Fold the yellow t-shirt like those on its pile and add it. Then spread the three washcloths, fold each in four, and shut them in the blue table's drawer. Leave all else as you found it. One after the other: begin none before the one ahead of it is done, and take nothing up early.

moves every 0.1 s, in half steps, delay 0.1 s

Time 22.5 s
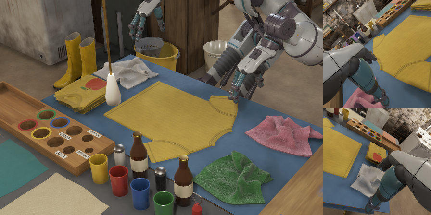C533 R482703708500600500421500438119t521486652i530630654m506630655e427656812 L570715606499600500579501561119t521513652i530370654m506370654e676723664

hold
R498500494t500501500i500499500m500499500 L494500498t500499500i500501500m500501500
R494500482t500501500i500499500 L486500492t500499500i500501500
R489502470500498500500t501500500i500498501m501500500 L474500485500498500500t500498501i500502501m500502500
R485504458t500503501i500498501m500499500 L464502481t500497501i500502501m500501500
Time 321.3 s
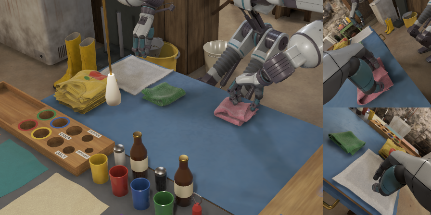C533 R476729714500600500448500414010t521543653i529574654m506573654e423685832 L572739619493600506572509431048t521476653i530408654m506408654e679658655

hold
L500504500
L500504500
L500504500
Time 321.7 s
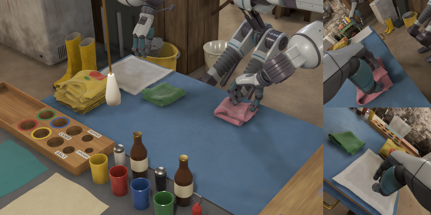C533 R476729714500600500448500414010t521543653i529574654m506573654e423685832 L572739619493600506572509431048t521476653i530408654m506408654e679659655

L500504500
L500504500
L500504500t501500500
L500504500
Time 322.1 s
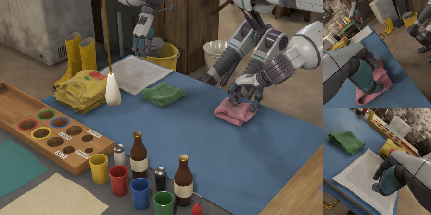C533 R476729714500600500448500414010t521543653i529574654m506573654e423685832 L572740619493600506572509431048t521476653i530408654m506408654e679659655

hold
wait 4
L500504500t501500501
Lm500501500
L500502500t500498500i500501500
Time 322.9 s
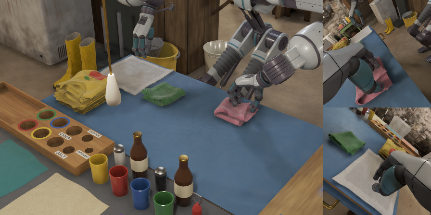C533 R476729714500600500448500414010t521543653i529574654m506573654e423685832 L572740619493600506572509431048t521476654i530408654m506408654e679659655

L502502498t501491498i500505499m500503499
L502502498502502500500t501483497i500510499m500506499
L502502498t502478495i499514497m500508498
L502504496t502480495i499514497m500509498
L504502496500500502500t501488497m500507499
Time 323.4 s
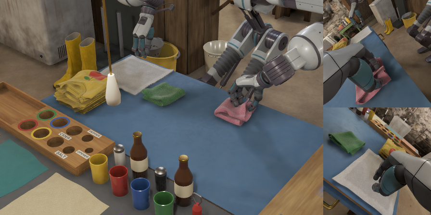C533 R476729714500600500448500414010t521543653i529574654m506573654e423685832 L572740619493600507571510431021t523458650i530420652m506414653e679660655

L504502498502500502500t500496500i500505500
L504502498t499501502i500502501m500502501
Lt499502502i500501501m500502501
L502504496t499503501
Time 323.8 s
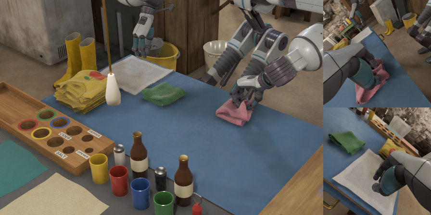C533 R476729714500600500448500414010t521543653i529574654m506573654e423685832 L573741618492599508571511431015t523455651i529422653m506418653e679660655

L502504496502500502500t499503501i501500500
L504504496t499506501i501499500m500501500
L504502496t499508502i500497501
L504502496i500497501
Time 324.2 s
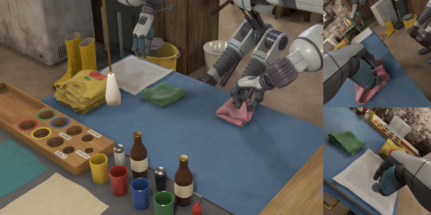C533 R476729714500600500448500414010t521543653i529574654m506573654e423685832 L574741618491599509571512431018t522458652i530422653m506418654e679660655

L502504496502500500500t499507501m500501500
Lt499506502i500498501
hold
Lt500505501m500501500
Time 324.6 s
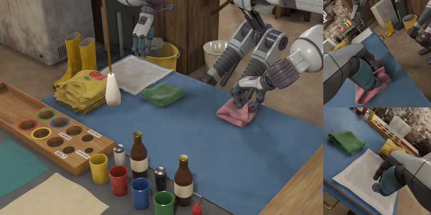C533 R476729714500600500448500414010t521543653i529574654m506573654e423685832 L574740618491599510571513431025t521464653i530419655m506418654e679660655

hold
Lt500505500
Lt500506501i500498500
L498504502498498500500t500507501i500497500m500499501
hold
L496502502498498500500t500509501i500495500m500496501
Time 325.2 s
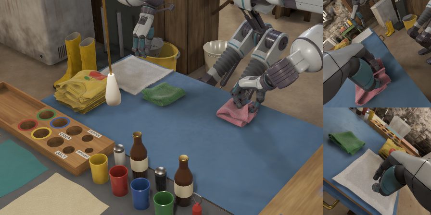C533 R476729714500600500448500414010t521543653i529574654m506573654e423685832 L574740618491599508571512431029t521467653i530417655m506418655e679659655

L496504502498500498500t500506500i500497500m500498500
L496504504498500498500t500509500i500494500m501494500
L496504504t500505500i500497500m501497500
L496504504498500500500t500507500i501494500m500493500
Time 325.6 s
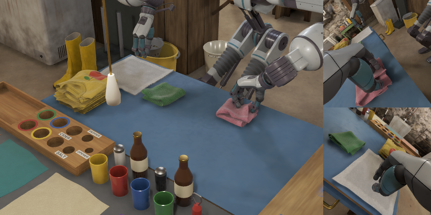C533 R476729714500600500448500414010t521543653i529574654m506573654e423685832 L573740619492599507572511431038t521473653i530413655m506415655e679659655

L496504502498500498500m500494500
L496504502t500508500i500493500m500491500
L496504504m500493500
L496504504500500500500t500508500i500494500m500492500
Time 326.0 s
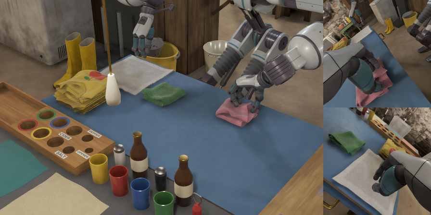C533 R476729714500600500448500414010t521543653i529574654m506573654e423685832 L572740619493600506572509431049t521477653i530407655m506408654e679659655

L496502502t500507500i500495499m499493500
L498500502t501507500i500495499m499493500
L500496500t500506501i500496500m499495501
L500486500498500500500t500498500i500500501m500499500
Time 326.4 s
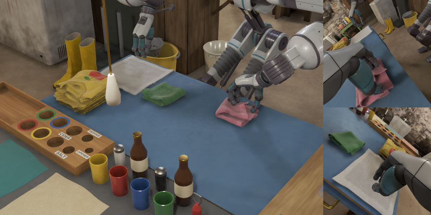C533 R476729714500600500448500414010t521543653i529574654m506573654e423685832 L572740620493600506572509431061t521482653i530401654m506401654e679659655

L500476500t501488499i500507500m500504500
L498466498500500500500t501478497i500513499m501508499
L496458496t502473495i499517497m501510498
L492452496t499507501i500497501m500500501
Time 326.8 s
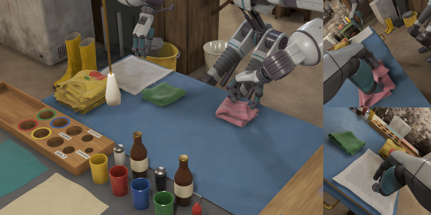C533 R476729714500600500448500414010t521543653i529574654m506573654e423685832 L572735620493600505572508431047t522473652i530407654m506404654e680657656

L488454496
L490470498
Lm500499500
L500498500
